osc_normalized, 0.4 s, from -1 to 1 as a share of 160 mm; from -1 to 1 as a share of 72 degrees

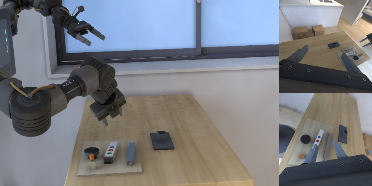R 529 -125 929, 10 71 -70, 83 33 45, 50. L 450 368 1142, 77 -38 -51, -48 -87 -8, 110. Base. Camera 588 -1518 1367, 3 97 -25, 100 -4 -3

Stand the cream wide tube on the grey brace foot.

[-0.061, -0.045, -0.196, -0.043, 0.157, -0.165, 0.09, 0.000, 0.000, 0.000, 0.000, 0.000, 0.000, -1.00, 0.000, 0.000, 0.000]
